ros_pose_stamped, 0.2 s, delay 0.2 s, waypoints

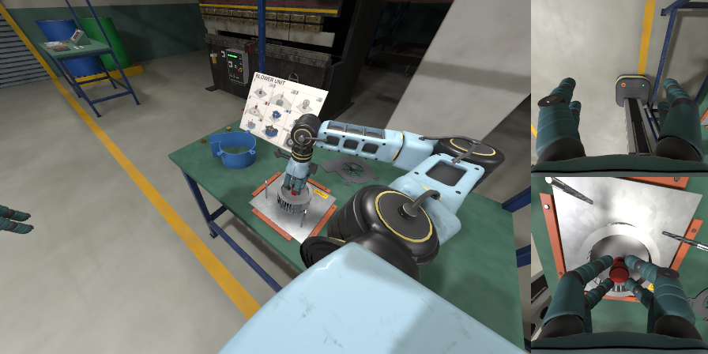R 295 -435 85, 0 0 -100, 15 -99 0, 14, tips 19 -15 131, 19 15 131, -19 15 131, -19 -16 131. L 544 173 266, 0 0 -100, 0 -100 0, 112, tips 19 66 131, 19 -66 131, -19 -66 131, -19 66 131. Base. Head -49 46. Camera 106 -62 550, 46 -52 -72, -75 -66 0
right_pose: {position: {x: 0.2948, y: -0.4347, z: 0.0848}, orientation: {x: -0.997, y: -0.073, z: 0.001, w: 0.001}}
right_gripper: {position: 0.0140}
right_thumb: {thumb_x: 0.0185, thumb_y: -0.0154, thumb_z: 0.1311}
right_index: {index_x: 0.0186, index_y: 0.0148, index_z: 0.1313}
right_middle: {middle_x: -0.0186, middle_y: 0.0152, middle_z: 0.1309}
right_ring: {ring_x: -0.0186, ring_y: -0.0155, ring_z: 0.1308}
left_pose: {position: {x: 0.5438, y: 0.1727, z: 0.2662}, orientation: {x: -1.000, y: 0.000, z: 0.001, w: 0.001}}
left_gripper: {position: 0.1117}
left_thumb: {thumb_x: 0.0186, thumb_y: 0.0661, thumb_z: 0.1310}
left_index: {index_x: 0.0186, index_y: -0.0661, index_z: 0.1310}
left_middle: {middle_x: -0.0186, middle_y: -0.0661, middle_z: 0.1310}
left_ring: {ring_x: -0.0186, ring_y: 0.0661, ring_z: 0.1310}
base: {forward: 0.0000, left: 0.0000, turn_left: 0.000}
head: {pan: -0.848, tilt: 0.800}

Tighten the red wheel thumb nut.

right_pose: {position: {x: 0.2948, y: -0.4345, z: 0.0849}, orientation: {x: -0.798, y: -0.603, z: 0.001, w: 0.001}}
right_gripper: {position: 0.0043}
right_thumb: {thumb_x: 0.0185, thumb_y: -0.0104, thumb_z: 0.1311}
right_index: {index_x: 0.0186, index_y: 0.0088, index_z: 0.1313}
right_middle: {middle_x: -0.0186, middle_y: 0.0112, middle_z: 0.1309}
right_ring: {ring_x: -0.0186, ring_y: -0.0115, ring_z: 0.1308}
left_pose: {position: {x: 0.5441, y: 0.1732, z: 0.2662}, orientation: {x: -1.000, y: 0.000, z: 0.000, w: 0.000}}
base: {forward: 0.0001, left: 0.0000, turn_left: 0.000}
head: {pan: -0.846, tilt: 0.800}
